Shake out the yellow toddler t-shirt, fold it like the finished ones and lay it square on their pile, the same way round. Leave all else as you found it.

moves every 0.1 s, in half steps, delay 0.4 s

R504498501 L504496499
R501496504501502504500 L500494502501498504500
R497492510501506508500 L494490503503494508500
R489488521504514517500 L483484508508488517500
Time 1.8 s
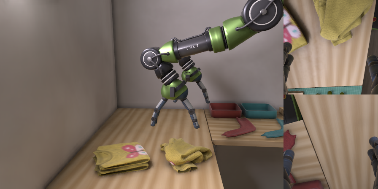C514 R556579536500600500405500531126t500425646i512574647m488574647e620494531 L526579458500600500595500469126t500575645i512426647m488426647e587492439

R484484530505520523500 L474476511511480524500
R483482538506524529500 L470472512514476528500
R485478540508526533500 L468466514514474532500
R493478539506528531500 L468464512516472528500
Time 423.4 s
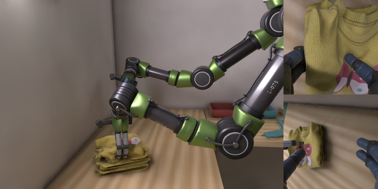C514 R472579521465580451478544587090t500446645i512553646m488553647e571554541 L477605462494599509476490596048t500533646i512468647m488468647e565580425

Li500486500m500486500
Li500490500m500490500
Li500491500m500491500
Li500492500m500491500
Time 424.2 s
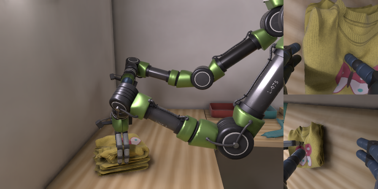C514 R472579521465580451478544587090t500446645i512553646m488553647e571554541 L477605462494599509475490596079t500533646i512437647m488437648e566580425

Li500498500
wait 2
L502492498
L502484498502500500500
L503472496504500501500
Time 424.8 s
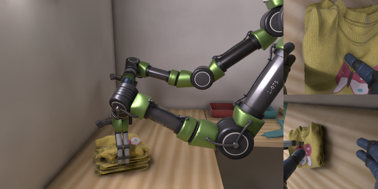C514 R472579521465580451478544587090t500446645i512553646m488553647e571554541 L477605462494599509475490596087t500533646i512429647m488429647e566580425

L504464497506500501500
L504458497508500503500
L504458497508500503500
L503458496508500503500
L504458501508500501500
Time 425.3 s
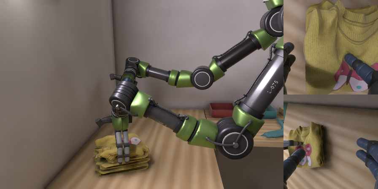C514 R472579521465580451478544587090t500446645i512553646m488553647e571554541 L477602462494599511475488596087t500533646i512429647m488429647e565580424

L505458509510500501500
L505458521512500502500
L506460533512500504500
L508466543512500504500
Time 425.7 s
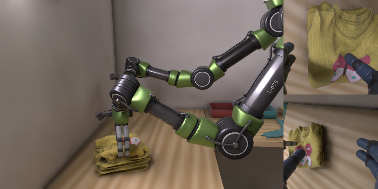C514 R472579521465580451478544587090t500446645i512553646m488553647e571554541 L478597461492599514476484596087t500533646i512429647m488429647e565580424

L507476551512500504500
L507488553510500503500
L506498557508500503500
L504508557506500501500
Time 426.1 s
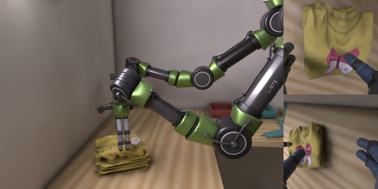C514 R472579521465580451478544587090t500446645i512553646m488553647e571554541 L478590466491597521476478594087t500533646i512429647m488429647e563579424

L504514547506500501500
L503518535
L503526521
L503534510
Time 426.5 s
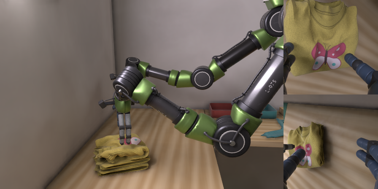C514 R472579521465580451478544587090t500446645i512553646m488553647e571554541 L479589473490596525476473593087t500533646i512429647m488429647e564579426

L501538504
L502536500
L502528500
L502518498
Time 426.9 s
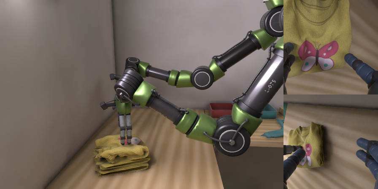C514 R472579522465580451478544587090t500446645i512553646m488553647e571554541 L479592479490596527476472593087t500533646i512429647m488429647e565579428

L503508494
L503504490
L504502484
L507500481498500500500
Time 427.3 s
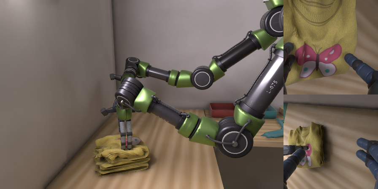C514 R472579521465580451478544587090t500446645i512553646m488553647e571554541 L479598479490596527476472593087t500533646i512429647m488429647e567580427

L507500477
L509498475
L509500475
L507500479
